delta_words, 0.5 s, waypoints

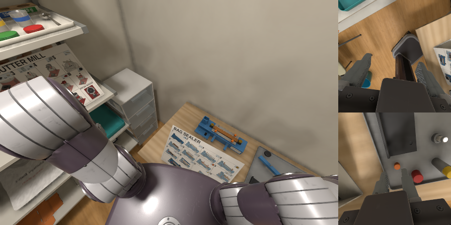R 445 834 16, 1 100 0, 73 0 -68, 29. L -345 515 242, 0 100 0, 96 0 27, 94. Base. Camera 904, 0 80 60, 100 -1 0

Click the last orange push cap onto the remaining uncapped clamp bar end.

R right 4 down 2 near 2 tipaway 0 L right 6 up 2 near 2 tipaway 0 B500499500
